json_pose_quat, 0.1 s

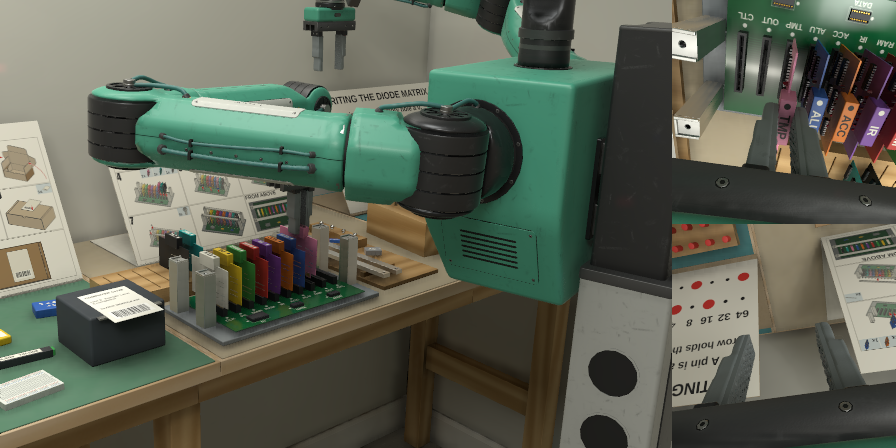R 683 -363 347, 0 -1 -100, 21 98 -1, 50. L 443 47 125, 3 -1 -100, 22 98 0, 11. Base. Camera -395 1143 549, 55 -79 -29, -82 -58 3
{"right": {"position": [0.683, -0.363, 0.347], "rotation": [0.002, -0.106, -0.994, 0.003], "gripper": 0.050}, "left": {"position": [0.443, 0.047, 0.125], "rotation": [0.014, 0.109, 0.994, -0.002], "gripper": 0.011}, "base": [0.000, 0.000, 0.000]}

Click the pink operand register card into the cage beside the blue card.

{"left": {"position": [0.444, 0.047, 0.120], "rotation": [0.013, 0.108, 0.994, -0.002], "gripper": 0.000}}
